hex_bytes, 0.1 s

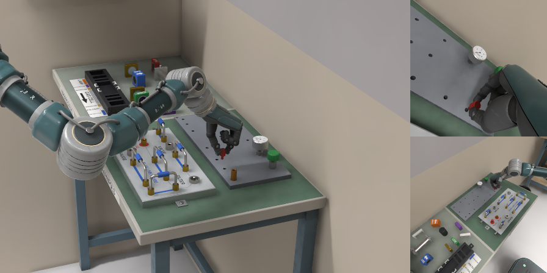R 61 789 1482, -1 100 -1, 93 1 36, 0, tips 15 37 123, 16 59 125, 6 44 68, -9 40 61, -21 40 54. Base. Camera 840, 1 45 89, 100 -2 0

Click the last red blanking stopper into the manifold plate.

8B775F7B3800800800FFF8008008008008008008018017E87F48007EE8008047F1800800800
